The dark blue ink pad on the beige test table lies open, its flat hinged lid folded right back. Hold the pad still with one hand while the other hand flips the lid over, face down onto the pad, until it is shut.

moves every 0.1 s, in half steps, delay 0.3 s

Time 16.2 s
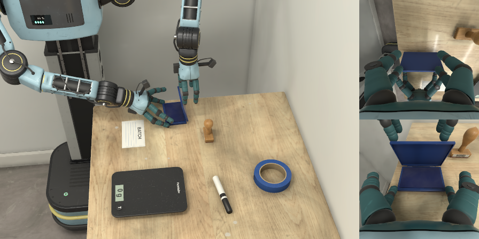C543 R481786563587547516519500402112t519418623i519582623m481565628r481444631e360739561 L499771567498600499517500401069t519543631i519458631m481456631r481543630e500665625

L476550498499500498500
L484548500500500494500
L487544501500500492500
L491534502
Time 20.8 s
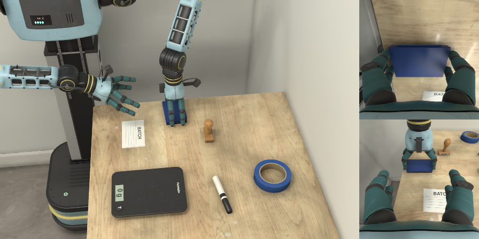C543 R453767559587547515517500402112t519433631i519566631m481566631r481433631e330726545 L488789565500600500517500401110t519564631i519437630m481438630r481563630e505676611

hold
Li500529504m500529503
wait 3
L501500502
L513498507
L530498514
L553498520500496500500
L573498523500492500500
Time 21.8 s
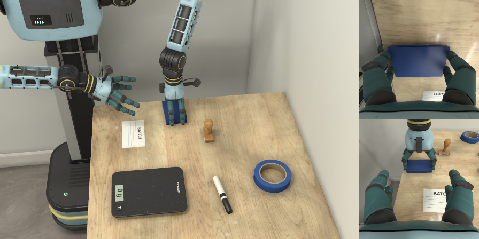C543 R453767559587547515517500402112t519433631i519566631m481566631r481433631e330726545 L488789565500600500517500401105t519559631i519438631m481439631r481560631e505676611

L598498521500486500500m500530503r500473503
L615498519500482498500
L629498512500478498500
L636498508500476498500
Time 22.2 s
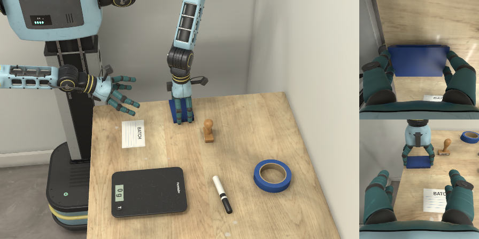C543 R453767559587547515517500402112t519433631i519566631m481566631r481433631e330726545 L496789567500600500519500402105t519559631i519438631m481439631r481560631e505675615

L638498500500474498500
L638498492499474498500
L632498486499476498500
L620498481500478498500
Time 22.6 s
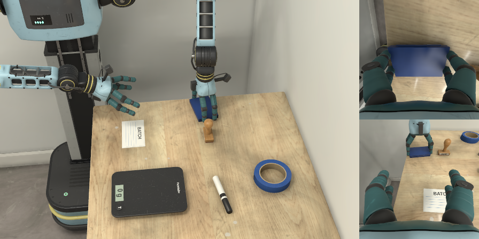C543 R453767559587547515517500402112t519433631i519566631m481566631r481433631e330726545 L517789569499600500530500405105t519559631i519438631m481439631r481560631e507678621

L598498482500484498500
L574498484e511580499
L558498490499494496500e506558491
L545498495
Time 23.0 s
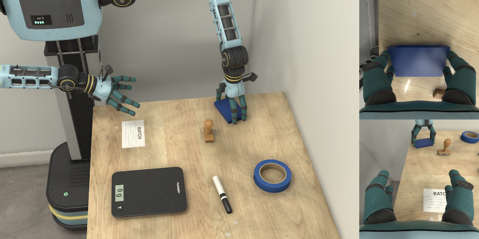C543 R453767559587547515517500402112t519433631i519566631m481566631r481433631e330726545 L540789566499600500543500410105t519559631i519438631m481439631r481560631e511690622

L530498495t500481503r500474503
R497498503 L514498495500498498500
hold
hold
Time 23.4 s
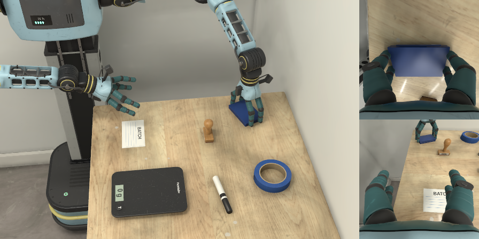C543 R453767559587547515517500402112t519433631i519566631m481566631r481433631e330726545 L552789564500600500547500412105t519559631i519438631m481439631r481560631e512700621

L498498501
hold
hold
Lt500483502i500525503m500525503r500479503
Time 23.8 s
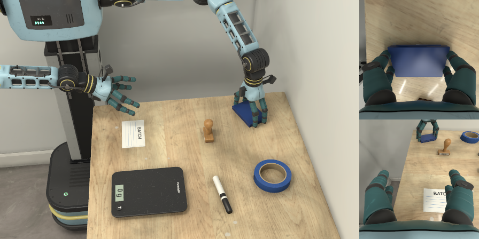C543 R453767559587547515517500402112t519433631i519566631m481566631r481433631e330726545 L554789563500600500548500412105t519559631i519438631m481439631r481560631e512700618

Lt500493501i500510502m500510502r500491502
Lt500501500i500499500m500499500r500501500
Lt500503500i500497500m500497500r500503500
Lt500505500i500496500m500496500r500505500
Lt500511498i500491497m500491497r500510497
Lt500508499i500493498m500493498r500507498
Lt500504499i500497499m500496499
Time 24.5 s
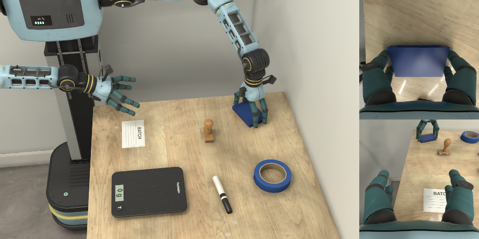C543 R453767559587547515517500402112t519433631i519566631m481566631r481433631e330726545 L554789563500600500548500412110t519561630i519436630m481436630r481562631e512700618

hold
Lm500501500
Lm500501500
L497484503i500501500
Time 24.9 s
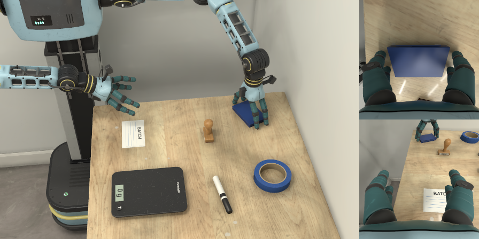C543 R453767559587547515517500402112t519433631i519566631m481566631r481433631e330726545 L554789563500600500548500412112t519571629i519428628m481429628r481570629e512700618

L497468503r500499500e505514522
L495444505e503540546
L492422506e500566556
L490402508500500500500
L487390509
L482394514
